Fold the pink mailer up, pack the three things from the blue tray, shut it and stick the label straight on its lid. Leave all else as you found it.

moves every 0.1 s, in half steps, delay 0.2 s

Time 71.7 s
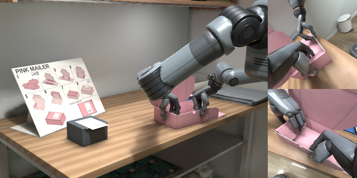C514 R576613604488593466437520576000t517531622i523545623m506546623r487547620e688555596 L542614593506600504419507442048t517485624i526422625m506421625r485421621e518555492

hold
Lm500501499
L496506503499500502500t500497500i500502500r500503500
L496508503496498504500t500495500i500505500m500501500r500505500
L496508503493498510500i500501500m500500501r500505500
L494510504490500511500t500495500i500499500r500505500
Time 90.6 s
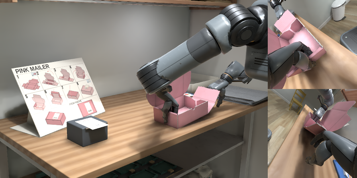C514 R603614649482598498413483454048t517515624i526579625m506579624r485579621e677517614 L539620593478596484423473442005t516459622i525438623m506437622r486439620e517552503

R474472485495486502500
R464462477492480503500 L495522488495502502500r500501500
R460460477488480505500e476502499
R460462477487480509500e479516498
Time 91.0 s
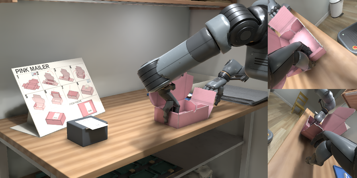C514 R598609645481598493418480446048t517515624i526579625m506578624r485579621e673515614 L539619593474595481424467443005t517459622i525437623m506437622r486439620e517552505

R463464477485480512500 L496522491
R466472478485484512500m500501500
R469482482488488510500
R477492488492492507500m500502501
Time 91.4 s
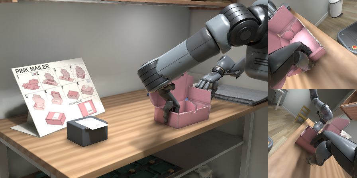C514 R590601640475595480429467438048t517515624i526579625m506578624r485579621e668519614 L539619593474594481424467443005t517459622i525437623m506437622r486439621e517551505

R488498494
R494502499497500501500
hold
R497502501m500501500
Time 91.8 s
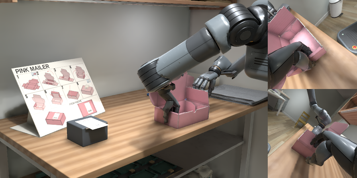C514 R587599637472593475432463437048t517515624i526579625m506579625r485579621e666521613 L539619593474594481424467443005t517459622i525437623m506437622r486439621e517551505

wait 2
Rm500501499
hold
R494502504
Rm500501500
hold
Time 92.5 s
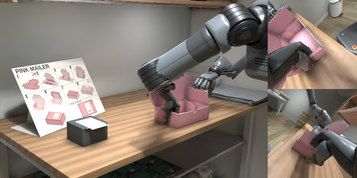C514 R587599637472593475432462437048t517515624i526579625m506579624r485579621e666521613 L539619593474594481424467443005t517459622i525437623m506437622r486439621e517551505

hold
R491504482496502503500
R485504463492506507500m500500501
R479506458492506507500
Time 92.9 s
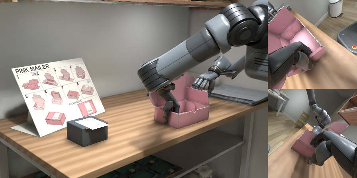C514 R587600636471592474432461438048t517515624i526579625m506579624r485579621e666521613 L539620593474594480424467443005t517459622i525437623m506437622r486439621e517551505

R473510464495504506500
R467520468496502504500
R465528471
R471538477502500496500i500503500m500503500
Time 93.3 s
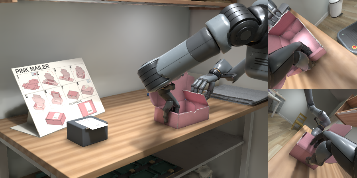C514 R582601628465589471432455442046t517515624i526577624m506577625r485579621e668523613 L539619593473594480424467444005t517459622i525438623m506437622r486439621e517551505

R480542486506500492500i500501500
R488534494515500483500m500503500
R491522495522498475500m500502501
R494514499523500471500
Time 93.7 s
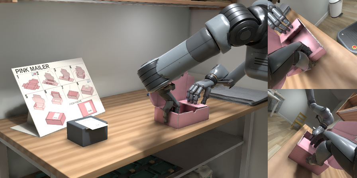C514 R578608625469591474430459441048t517515624i526579624m506580624r485579621e665525612 L539620593474594481424467444005t517459622i525438623m506437622r486439621e517551505

R496514500523500471500e471448503
R496512503521500477500m500499500e472458502
R496510503515500483500m500498500
R497508501507500490500
